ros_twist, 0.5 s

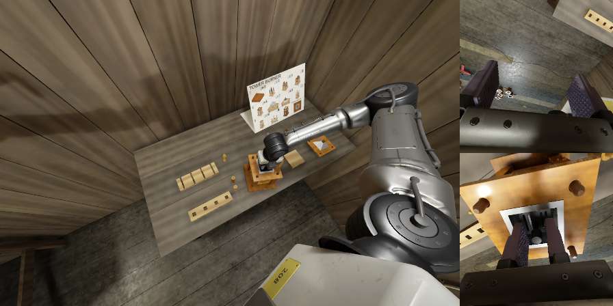R 313 -347 988, 0 0 -100, -53 -85 0, 26. L 352 380 1466, 0 0 -100, 0 -100 0, 94. Base. Head -40 63. Camera 208 -41 1646, 35 -29 -89, -65 -76 0

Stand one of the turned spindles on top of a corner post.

right_twist: {linear: {x: 0.005, y: 0.026, z: 0.061}, angular: {x: 0.00, y: 0.00, z: -0.02}}
right_gripper: {position: 0.033}
left_twist: {linear: {x: 0.000, y: 0.000, z: 0.000}, angular: {x: 0.00, y: 0.00, z: 0.00}}
left_gripper: {position: 0.094}
cmd_vel: {linear: {x: 0.000, y: 0.000}, angular: {z: 0.000}}
head: {pan: 0.00, tilt: 0.00}
